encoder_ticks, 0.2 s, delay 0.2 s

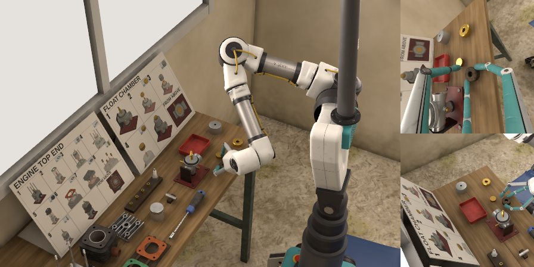R joints 112 -3 -127 135 81 -99 8, 427 -71 26, 45 -58 -68, -42 54 -73, 41, tips 0 -25 199, 24 13 200, -24 13 200. Torso joints 264. Camera -106 1427 1544, 29 -70 -65, -93 -38 -1
3328,2011,598,3579,2968,926,2139,41,0,-25,199,24,13,200,-24,13,200,264

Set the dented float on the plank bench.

3327,2012,599,3576,2971,927,2139,43,0,-34,199,22,17,198,-22,16,198,264
